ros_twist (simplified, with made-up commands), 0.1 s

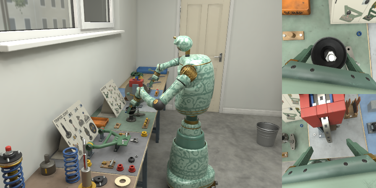R 409 -354 224, 49 3 -87, 6 -100 0, 110. L 536 57 92, 43 -12 -89, -29 -96 -1, 98. Base. Camera 179 1991 838, 13 -95 -29, -99 -14 0

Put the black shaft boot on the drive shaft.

right_twist: {linear: {x: 0.000, y: 0.000, z: 0.000}, angular: {x: 0.00, y: 0.00, z: 0.00}}
right_gripper: {position: 0.110}
left_twist: {linear: {x: 0.000, y: 0.000, z: 0.000}, angular: {x: 0.00, y: 0.00, z: 0.00}}
left_gripper: {position: 0.086}
cmd_vel: {linear: {x: 0.000, y: 0.000}, angular: {z: 0.00}}
